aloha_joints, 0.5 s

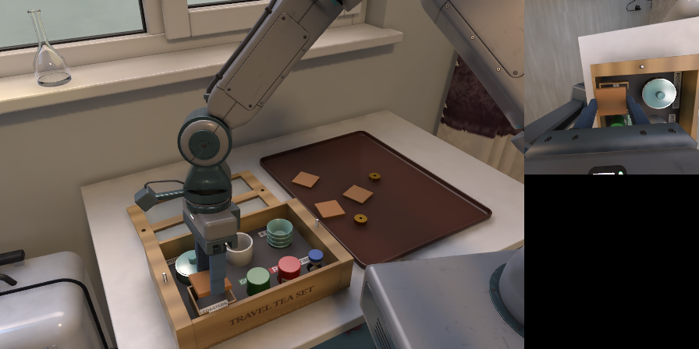R joints -32 45 42 111 -26 38 -23, 224 443 111, -20 6 -98, 93 34 -17, 53. Torso joints 532. Base. Camera -236 413 594, 83 -10 -55, -12 -99 -1
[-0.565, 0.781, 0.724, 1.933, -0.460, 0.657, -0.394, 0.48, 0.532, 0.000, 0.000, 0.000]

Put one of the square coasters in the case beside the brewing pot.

[-0.589, 0.817, 0.689, 1.928, -0.485, 0.630, -0.384, 0.41, 0.532, 0.000, 0.000, 0.000]
